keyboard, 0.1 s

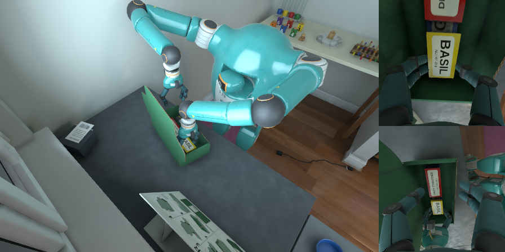R -68 664 714, -1 100 -1, 86 1 52, 68, tips 0 -43 146, 12 42 147, -12 42 147. L -2 788 543, 0 100 0, 84 1 54, 51, tips 0 34 145, 12 -33 146, -12 -33 146. Base. Camera 838, 0 77 64, 100 -1 0

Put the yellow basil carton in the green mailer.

L> f2 x15
